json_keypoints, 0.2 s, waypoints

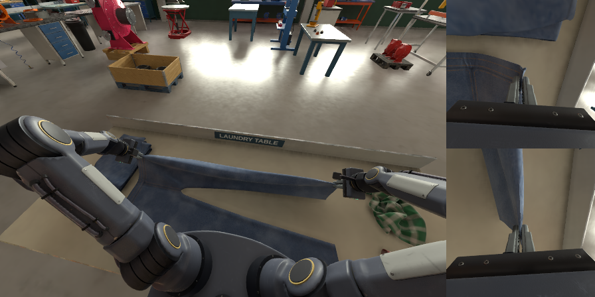R 454 -414 983, 42 0 -91, 91 0 42, 4. L 440 544 965, 42 0 -91, 91 0 42, 6. Base. Head 11 49. Camera 49 16 1583, 65 13 -75, 20 -98 0
{"right": {"points": [403.3, -414.0, 1091.7, 442.8, -413.6, 977.8, 464.7, -413.7, 987.9]}, "left": {"points": [388.8, 544.3, 1074.0, 451.4, 543.8, 970.8, 428.2, 543.9, 959.9]}, "base": [0.0, 0.0, 0.000], "head": [0.200, 0.851]}

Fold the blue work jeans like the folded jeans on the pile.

{"right": {"points": [404.2, -414.6, 1091.8, 445.0, -414.7, 978.4, 464.3, -414.8, 987.4]}, "left": {"points": [389.3, 546.3, 1074.7, 451.2, 546.6, 971.2, 429.2, 546.6, 960.8]}, "base": [-24.2, -0.1, 0.000]}
